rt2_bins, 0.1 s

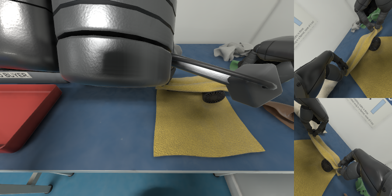R 531 -231 865, 31 0 -95, 90 31 29, 0, tips 19 36 124, 26 52 126, 6 48 124, -10 43 56, -22 42 51. L 554 -44 850, 30 0 -95, -86 43 -27, 0, tips 17 -42 122, 26 -51 126, 8 -51 123, -10 -43 56, -22 -42 51. Base. Head 0 20. Camera 333 -1 1031, 66 0 -75, 0 -100 0

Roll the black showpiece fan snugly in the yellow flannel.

0 126 128 125 128 128 128 255 128 128 128 128 128 128 128 128 128 128 128 128 128 128 128 127 128 125 128 128 128 255 128 128 128 128 128 128 128 128 128 128 128 128 128 128 128 128 128 128 128 128
